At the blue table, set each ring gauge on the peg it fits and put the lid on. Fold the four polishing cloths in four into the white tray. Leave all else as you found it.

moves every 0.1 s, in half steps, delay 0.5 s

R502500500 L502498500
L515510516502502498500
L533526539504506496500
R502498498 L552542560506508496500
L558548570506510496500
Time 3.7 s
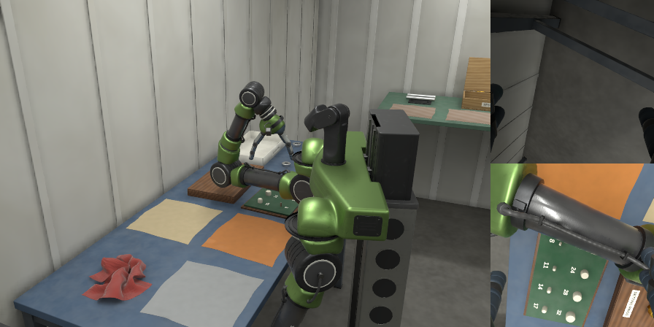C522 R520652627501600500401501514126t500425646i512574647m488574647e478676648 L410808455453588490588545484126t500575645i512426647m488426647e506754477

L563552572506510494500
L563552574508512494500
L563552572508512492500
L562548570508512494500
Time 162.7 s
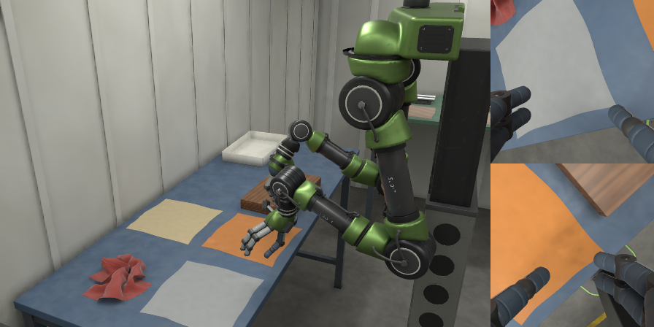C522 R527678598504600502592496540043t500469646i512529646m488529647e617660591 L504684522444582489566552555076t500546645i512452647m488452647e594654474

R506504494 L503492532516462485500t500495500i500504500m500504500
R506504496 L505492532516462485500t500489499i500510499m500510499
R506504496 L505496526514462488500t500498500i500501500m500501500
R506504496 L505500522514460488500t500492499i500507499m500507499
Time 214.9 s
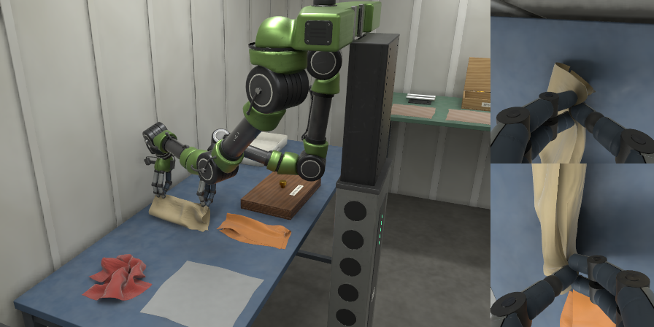C522 R459691612486595470540533586000t500496645i512505647m488505646e556659625 L416691633487595473540530587000t500507646i512496646m488497647e475636568

R513522522492500502500 L513520522494502504500
R513522522492500504500 L513518522494502504500
R511520522492500504500 L511520522494500504500
R513520522492500504500 L511518522494500504500
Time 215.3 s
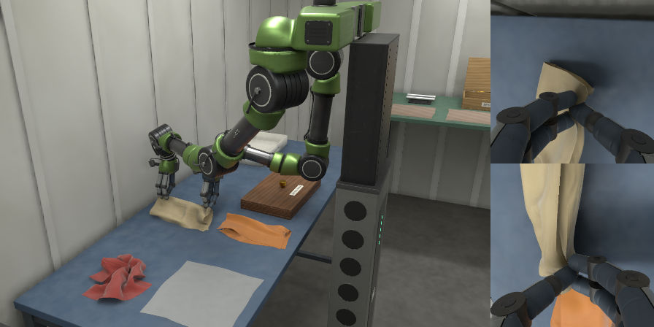C522 R461695617484593466539538584000t500496645i512505647m488505646e558660625 L419695637486594468539535585000t500507646i512496646m488497647e475634573

R511520522494500502500 L513518520494500504500
R508514514496500502500 L508512514
hold
hold
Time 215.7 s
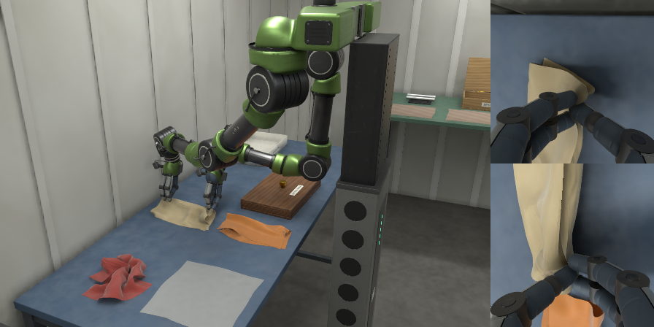C522 R463699621482590461538543582000t500496645i512505647m488505646e560660625 L420699641484592465539539583000t500507646i512496646m488497647e475630577

hold
L502498496
hold
hold
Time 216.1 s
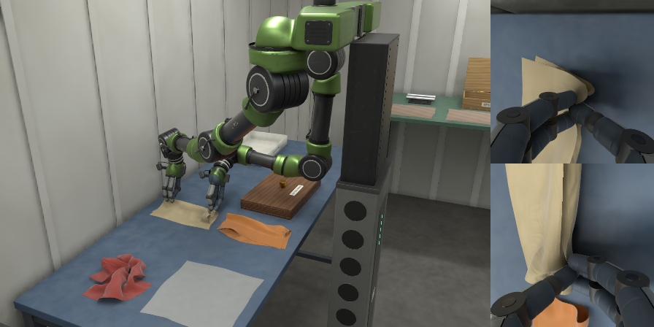C522 R464702624480588458537547580000t500496645i512505647m488505646e560660625 L422702645482591462538542582000t500507646i512496646m488497647e475625582

hold
hold
Rt500516490i500485492m500487493 Lt500482489i500513493m500514492
Rt500501496i500499497m500500497 Lt500496495i500499497m500500497
Rt500484500i500514500m500514500 Lt500512500i500484500m500485500
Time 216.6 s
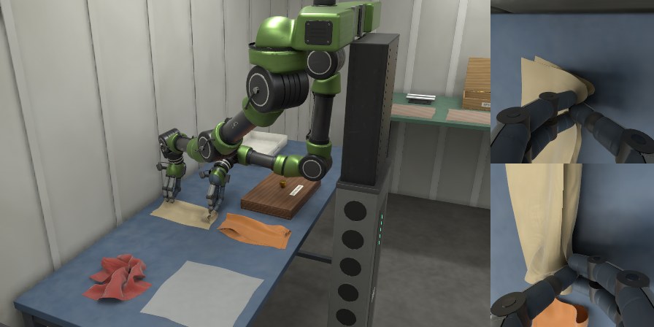C522 R464702624480588458537547580000t500496645i512505647m488505646e560660625 L422702645482591462538542582000t500507646i512496646m488497647e475624583

Rt500479501i500517500m500518500 Lt500518501i500479501m500479501
Rt500479502i500520501m500519501 Lt500519502i500480502m500479501
Rt500489501i500512500m500511501 Lt500511501i500489501m500488501
Ri500505501 Lt500504500i500496500m500495500
Ri500501500 Lm500499500
hold
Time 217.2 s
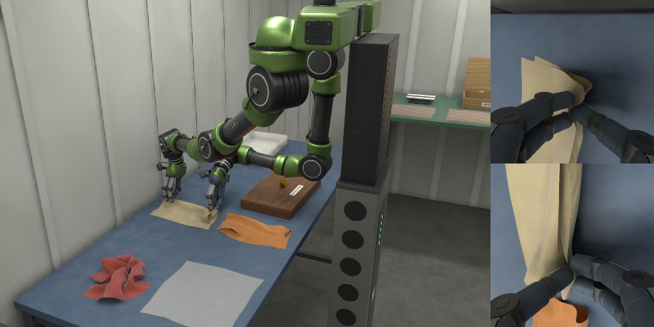C522 R464702624480588458537547580005t500489644i512510646m488511645e560660625 L422702645482591462538542582005t500512644i512489645m488491646e475624583

hold
hold
hold
L502498496
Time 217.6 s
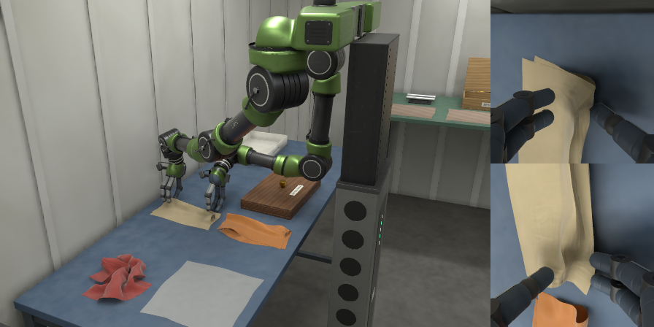C522 R464702624480588458537547580035t500474645i512525647m488525646e560660625 L422702645482591462538542582034t500526646i512475647m488475647e475624583

hold
hold
L502496496
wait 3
R502492502 L504492502
R504486508 L506486506
R506480512 L506482510
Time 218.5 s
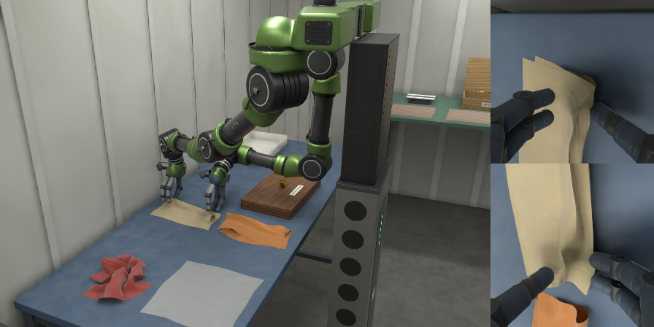C522 R464702624480588458537547580034t500474645i512525646m488525647e560660625 L422702644482591462538542582034t500526646i512475647m488475647e475625582

R508480512 L508480510
R508478512 L506480510
R506478510 L506478510
R506476508504500498500 L506478508
R502472504510500496500 L506474506502500498500
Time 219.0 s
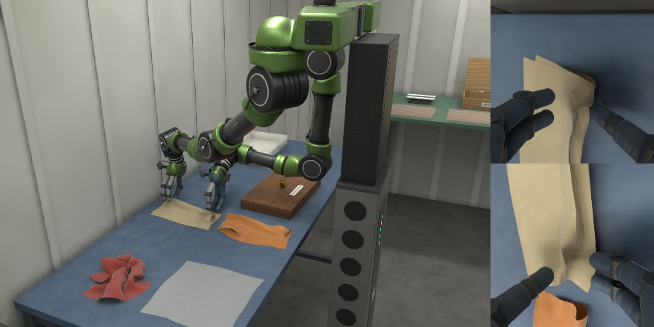C522 R465701625480588458537547580034t500474645i512525646m488525647e560660625 L422701645482591462538542582034t500526646i512475647m488475647e475625583

R500468500520500491500 L504470502510500494500
R500466494528500487500 L500466498520500489500
R498462490531500485500 L498464490528500487500
R498462488533500485500 L498462486532500487500
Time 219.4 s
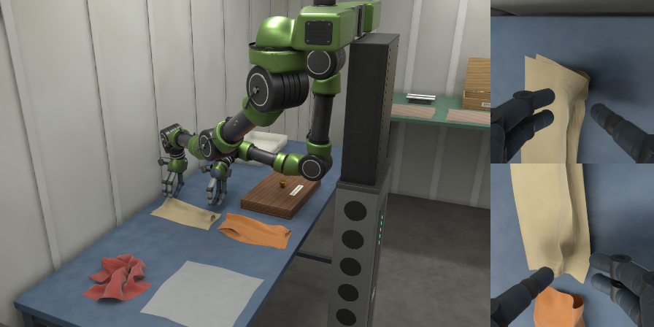C522 R466697627480588458537547580034t500474645i512525646m488525647e560660625 L423698647482591462538542582034t500526646i512475647m488475647e475624584

R496460488535500485500 L498460486531500485500
R498462488535500485500 L498458486531500485500
R498462488533500485500 L496458488531500485500
R498464488531500485500 L498460488530500487500
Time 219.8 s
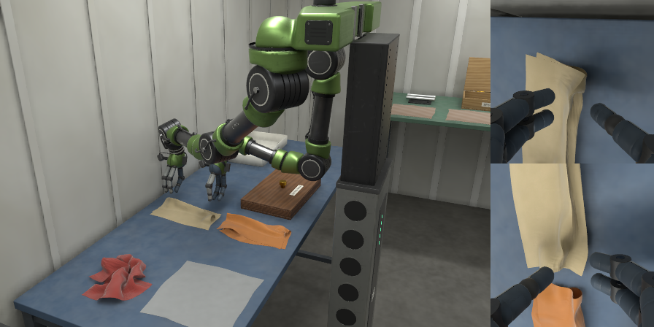C522 R466692628485594468540535585034t500474645i512525646m488525647e559660625 L424693648485594468540535585034t500526646i512475647m488475647e476626582

R498472490524502489500 L498472492522500491500
hold
hold
hold
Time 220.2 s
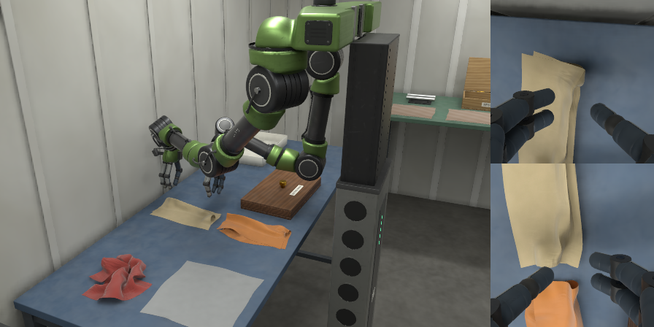C522 R465686627494599489542513590034t500474645i512525646m488525647e555659626 L423686647494599487542515589034t500526646i512475647m488475647e475633573

hold
hold
hold
L502500498
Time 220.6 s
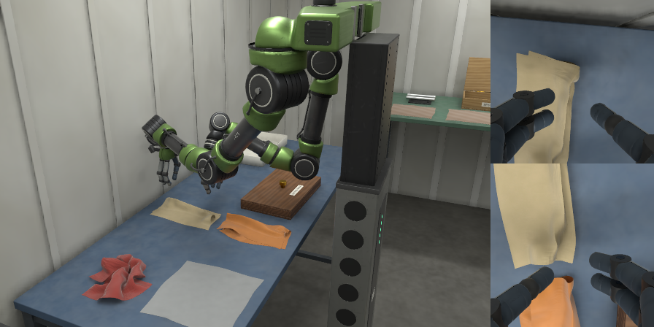C522 R465682626500600501543499590034t500474645i512525646m488525647e551659626 L423682646499600499543502590034t500526646i512475647m488475647e475636568

hold
hold
hold
hold
B495504500
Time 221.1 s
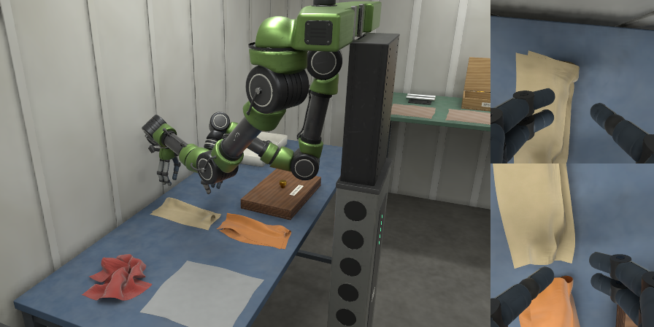C522 R465682626500600501543499590034t500474645i512525646m488525647e551659626 L423682646499600498543502590034t500526646i512475647m488475647e475636568

B487511500
B478519500
B469526500
B461533500
B455538500
B451541500
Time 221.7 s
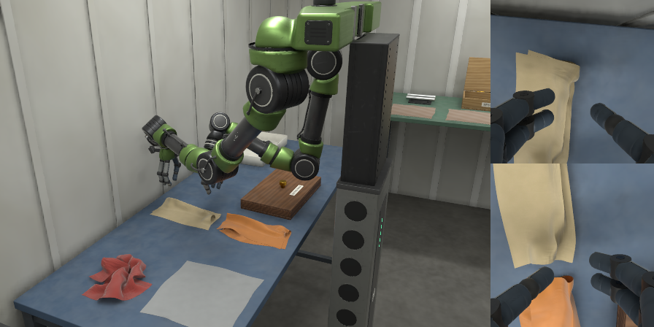C522 R465682625501600501543499590034t500474645i512525646m488525647e551659625 L423683646499600498543502590034t500526646i512475647m488475647e475636568

B449543500
L500500502500500498500 B448544500
B450543499
B452540500
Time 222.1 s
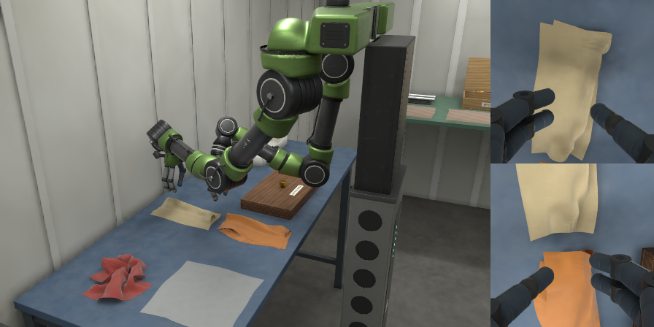C522 R474682609500600501543499590034t500474645i512525646m488525647e558659611 L431682629499600498543502590034t500526646i512475647m488475647e482637553

B457536500
L500500500 B463530500
B472524500
B480517500
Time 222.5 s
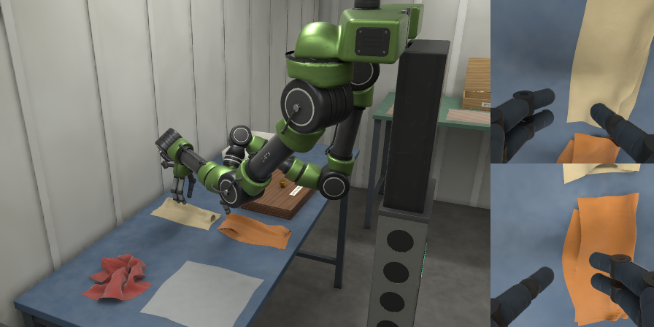C522 R486682583500600501543499590034t500474645i512525646m488525647e570659586 L444682604499600498543502590034t500526646i512475647m488475647e494636529

B490509500
B497507500
B499517500
B497534499
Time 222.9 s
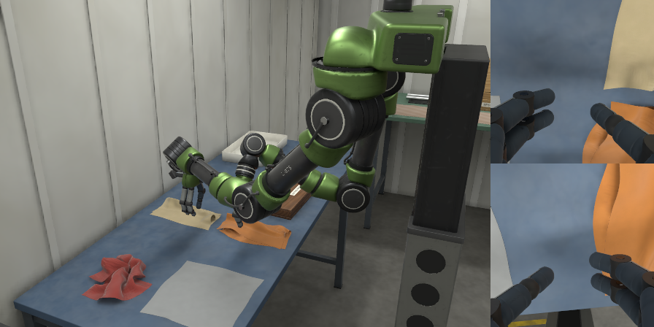C522 R495682563500600502543498590034t500474645i512525646m488525647e580659565 L453682583500600499543501590034t500526646i512475647m488475647e504636508

B496547499
B496554500
B495552500
B496543500
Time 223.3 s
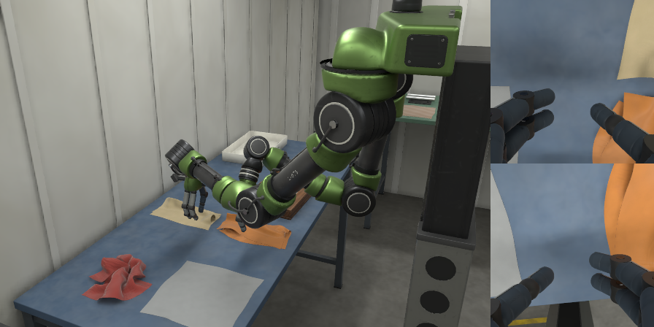C522 R497682558500600501543499590034t500474645i512525646m488525647e582659558 L455682578500600498543502590034t500526646i512475647m488475647e506636501

B498527500
hold
hold
hold
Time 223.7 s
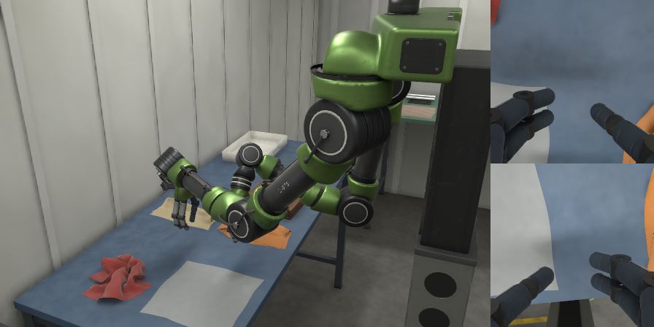C522 R490682539500600502543498590034t500474645i512525646m488525647e577659542 L448682559500600499543501590034t500526646i512475647m488475647e501636484

hold
hold
hold
hold
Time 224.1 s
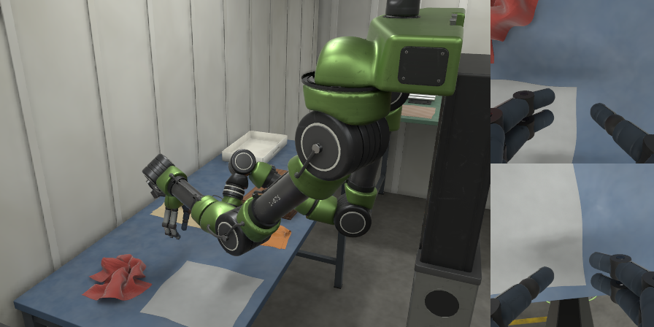C522 R487682530501600502543498590034t500474645i512525646m488525647e573659530 L445682550500600499543501590034t500526646i512475647m488475647e496636473

hold
hold
hold
hold
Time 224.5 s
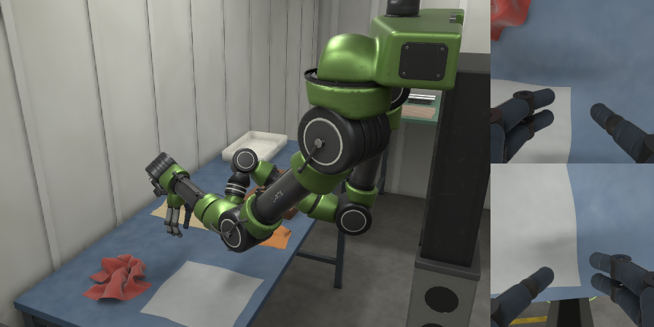C522 R487682531500600501543499590034t500474645i512525646m488525647e573659531 L445682552500600498543502590034t500526646i512475647m488475647e497636473

hold
R501506478t500498500i500502500m500502500 L501506478t500501500i500499500m500498500
R501514462500498500500t500496500i500505500m500504500 L501514460t500504500i500496500m500496500
R502522448m500504500 L502520444500498500500m500496500
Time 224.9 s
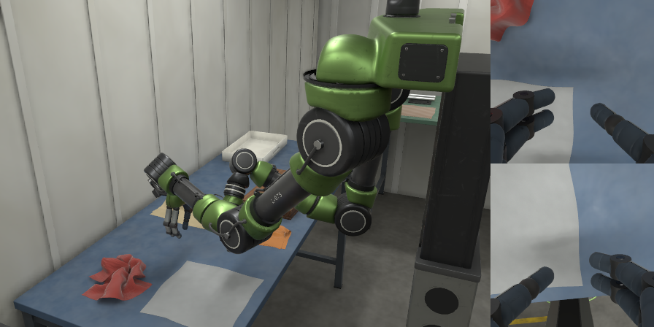C522 R487682531500600501543499590034t500474645i512525646m488525647e573659530 L445682551500600498543502590034t500526646i512475647m488475647e497636473

R502522446t500496500i500504500m500504500 L502520440m500497500
R502522444500498500500t500497500i500503500m500504500 L502522440t500504500i500496500m500496500
R502522444t500496500i500504500m500504500 L502522442500498500500i500496500
R502524446500498500500t500496500i500504500m500504500 L500524442t500504500i500495500m500495500
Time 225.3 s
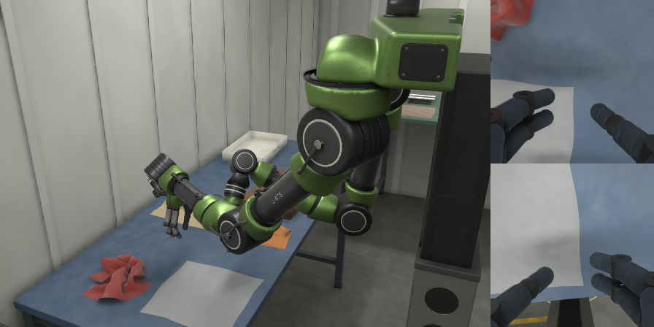C522 R487682529501600501543499590036t500473645i512526646m488526647e573659530 L445683550500600498543502590035t500527646i512474647m488474647e497636473

R502524446t500496500i500504500m500504500 L500522442500498500500t500503500
R502522446500498500500t500496500i500504500m500504500 L500522442500498500500t500505500i500496500m500495500
R502522446t500496500i500504500m500504500 L502522442500498500500i500497500
R502522446500498502500t500496500i500504500m500504500 L502522442500498500500t500505500i500495500m500495500
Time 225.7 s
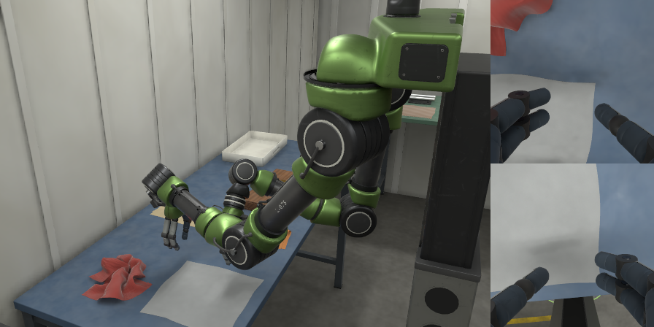C522 R487686520501600502542498591045t500468645i512530646m488531647e575659529 L445687540500600499542501591044t500532646i512470647m488470647e500642466

R502522446t500496500i500504500m500504500 L502522442
R502522446498498502500t500496500i500504500m500504500 L502522442500498500500t500504500i500495500m500495500
R502520448498498500500 L500520446m500497500
R503514464i500502500 L501514462
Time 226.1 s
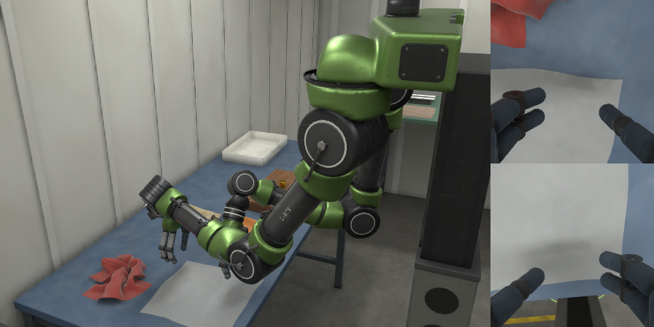C522 R487691511501600502541498591054t500464645i512535646m488535647e576659528 L445691530500600499541501591053t500536646i512466647m488465647e503646459

R501506482500498500500
hold
hold
hold
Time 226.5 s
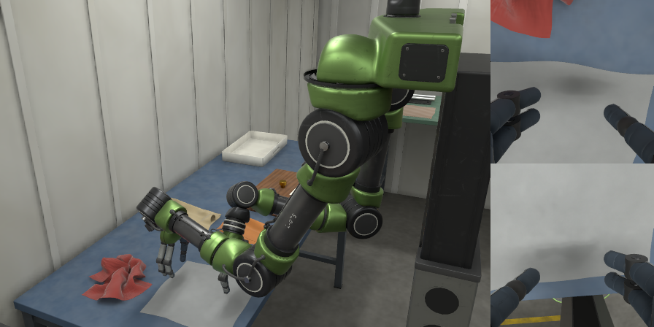C522 R487695502501600502540498592063t500459645i512539646m488539647e577659527 L445695520500600499540501592063t500540646i512461647m488460647e506650453

hold
hold
R502514498 L500514500
R502528498 L500528502500498500500
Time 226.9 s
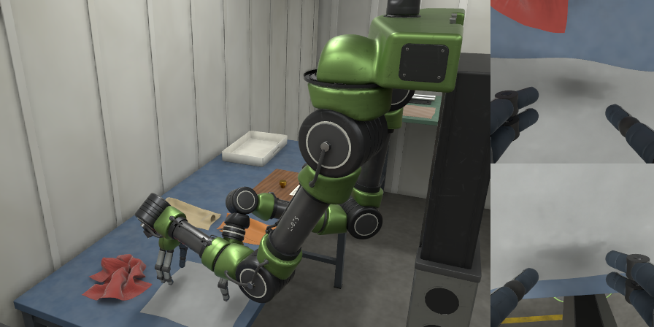C522 R487696498501600502539498592065t500458645i512540646m488540647e577659527 L445696517500600499540501592065t500541646i512459647m488460647e507651451

R502538498 L498538502
R502538500 L498536502
R502532500 L500532502
R502526500 L500526500500500502500
R502520498 L502520500
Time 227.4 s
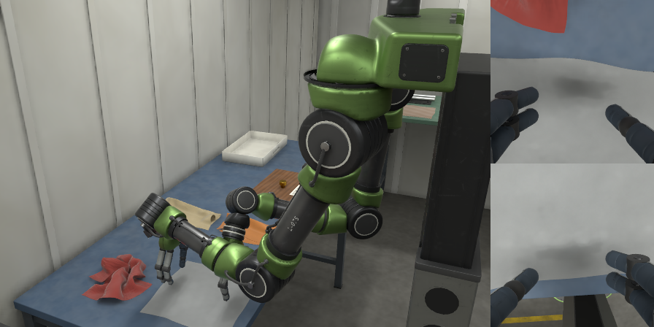C522 R487697498501600502539498592065t500458645i512540646m488540647e577659527 L445697517500600499540501592065t500542646i512459647m488460647e507651451

R502518498 L502516500
L502510500
hold
R502500500 Lt500501500
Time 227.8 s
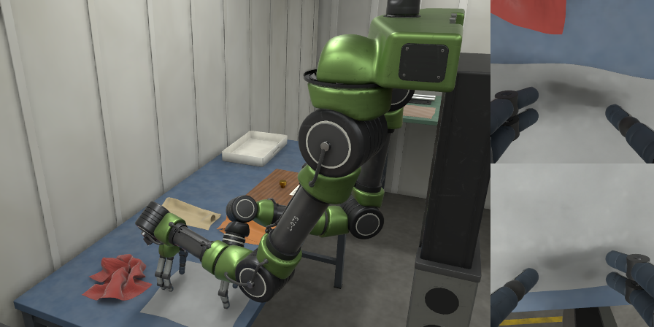C522 R487703498501600502539498592065t500458645i512540646m488540647e578659527 L444703517500600499539501592065t500542646i512459647m488460647e507651451

hold
hold
hold
Lt500501500
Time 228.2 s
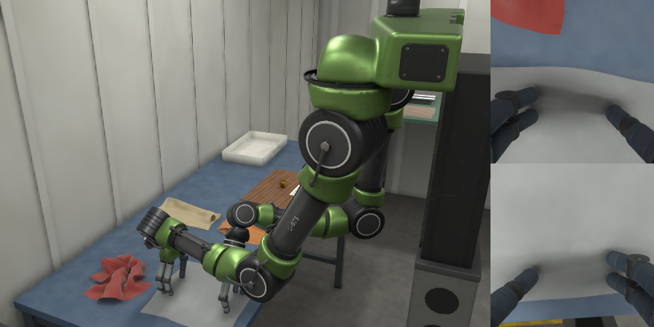C522 R487707498501600502539498592065t500458645i512540646m488540647e578659527 L444706517499600499539501592065t500541646i512459647m488460647e507651451

R502500502 Lt500502500
Rt500500501 Lm500499500
Li500499500
hold
R502502500500500500500
hold
Rt500503500i500498500m500498500 Lt500500501
R500502498t500505499i500496500m500496500 L502502496t500493500i500505500m500505500
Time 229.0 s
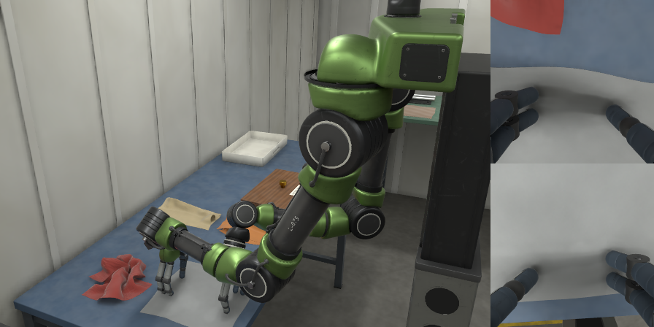C522 R487707498501600501539498592066t500458645i512540646m488540647e578659527 L444706517499600499539501592065t500542645i512459647m488460647e507651451

R500502496t500503499i500497500m500497500 L500502494t500486498i500510499m500510499
R498500494t500504499i500497500m500497500 L500502492t500479496i500517498m500516498
R498500492t500512498i500490499m500490499 L498502492t500477494i500519496m500519496
R498500492t500520496i500484497m500483497 L500500492t500484496i500515497m500515497
R500500492t500522495i500482497m500481497 L500498492t500509503i500495502m500496502
R500498492t500518496i500484497m500484497 L500498492t500515505
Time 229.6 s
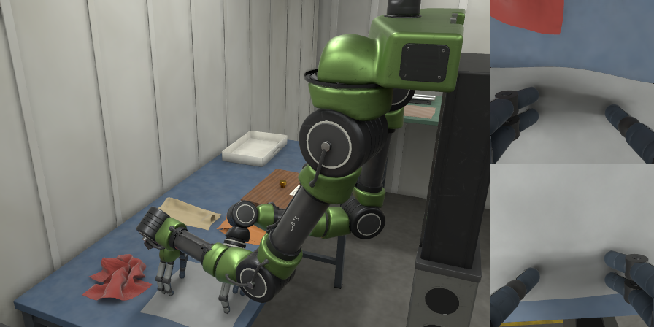C522 R487707498500600501539499592061t500460645i512538646m488538647e579659527 L444706517499600499539501592061t500539646i512461647m488461647e507651451

R500498492t500494503i500504502m500504502 L500498492t500511504i500493502m500493502
R498498492t500487505 L500500492t500504502i500498501m500497501
R498500492t500489505i500507503m500507503 L500502492t500499501i500502500m500502500
R498500494t500496502 L498502492t500493498i500505499m500505499
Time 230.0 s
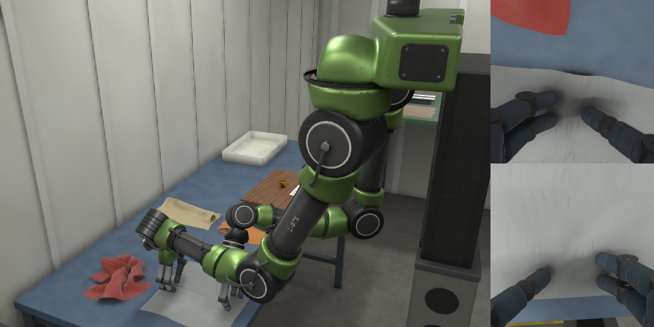C522 R486707497501600501539498592035t500475643i512527645m488527645e578659527 L443707516499600499539501592019t500516640i512480643m488480643e507651450

R500500494t500502500i500497500m500497500 L498502492t500484495i500511497m500512497
R500500492t500507498i500494499m500494499 L498502492t500478492i500516495m500517495
R498500492t500515495i500488497m500488497 L500500492t500483494i500515496m500515496
R498500492t500521492i500484495m500483495 L500498492t500488496i500512497m500511497
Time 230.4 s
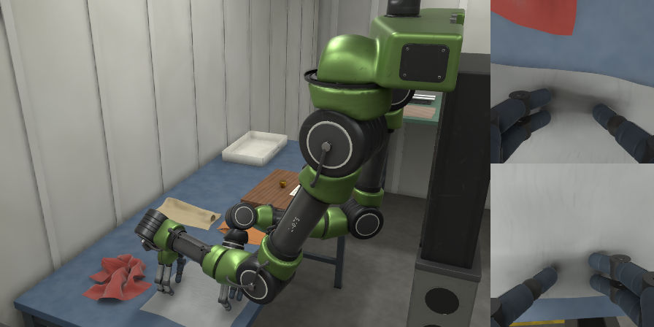C522 R486707496501600501539498592033t500475645i512525646m488525646e577659527 L443706515499600499539501592040t500529645i512472646m488472646e507651450

R498500492t500517493i500486495m500485495 L500498492t500496500i500506500m500506500
R500500492t500512496i500489497m500489497 L500498492t500512507i500492504m500492504
R500498492t500489507i500507504m500506504 L500498492t500508506i500495504m500495504
R500498494t500493505i500504503m500504503 L498498492t500509506i500495504m500494504
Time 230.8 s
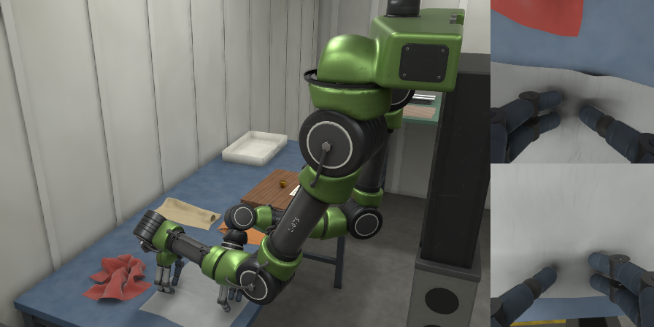C522 R486707495501600501539499592027t500478644i512522646m488523646e577659526 L442707514499600499539501592010t500511640i512484643m488485643e507651449

R500498494t500490506i500507504m500506504 L498498494t500500501i500501501m500501501
R500500496t500502500i500498500m500498500 Lt500492497i500506498m500507498
Rt500497502i500502501m500502501 Lt500490496i500507497m500508497
Rt500496502i500501501m500502501 L502500498t500504501i500497501m500497501
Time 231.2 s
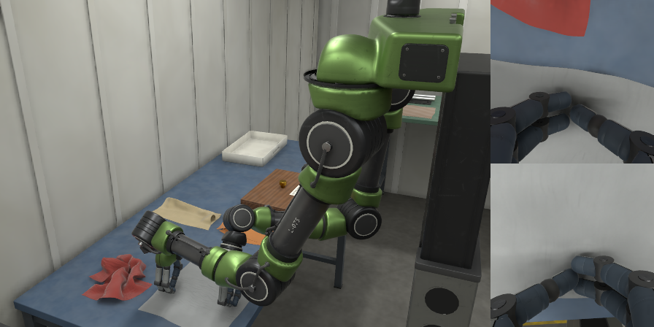C522 R485707493501600501539499592000t500497638i512507642m488507642e576659526 L442707512499600499539501592005t500510642i512488644m488488644e507652449

Rt500495502m500503501 Lt500508503
hold
Rt500497501 Lt500504502
Rt500497501 Lt500504501i500498501m500497501
